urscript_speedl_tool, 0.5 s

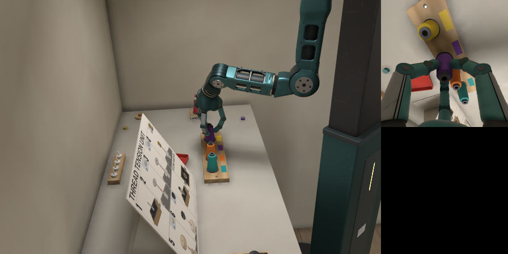R 29 723 1297, 0 100 0, 58 0 -82, 25, tips 0 -20 151, 18 10 152, -18 11 151. Base. Camera 822, -3 48 88, 100 6 0

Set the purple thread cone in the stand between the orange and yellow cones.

speedl(in_tool([0.000, 0.001, 0.059, 0.00, 0.00, 0.00]), a=5)
rq_move(238)
set_thumb([0.000, 0.000, 0.000])
set_index([0.000, 0.000, 0.000])
set_middle([0.000, 0.000, 0.000])
set_base([0.000, 0.000, 0.000])
